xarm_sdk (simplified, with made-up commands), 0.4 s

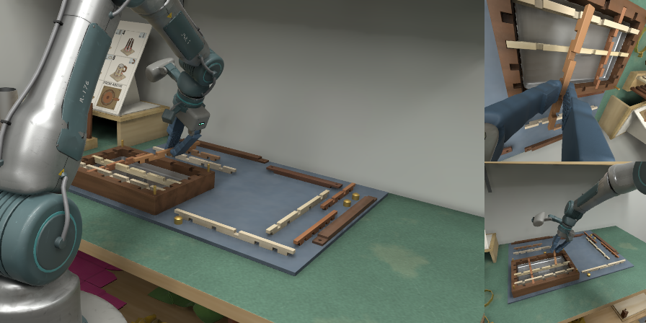R 599 210 110, 13 42 -90, 16 89 43, 8. Base. Camera -363 -600 506, 80 51 -32, 55 -83 6
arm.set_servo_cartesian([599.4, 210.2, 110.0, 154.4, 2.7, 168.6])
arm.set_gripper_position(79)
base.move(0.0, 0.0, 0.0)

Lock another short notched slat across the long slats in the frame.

arm.set_servo_cartesian([567.5, 246.8, 80.2, 153.5, 2.5, 179.8])
arm.set_gripper_position(0)
base.move(0.1, 0.0, 0.0)
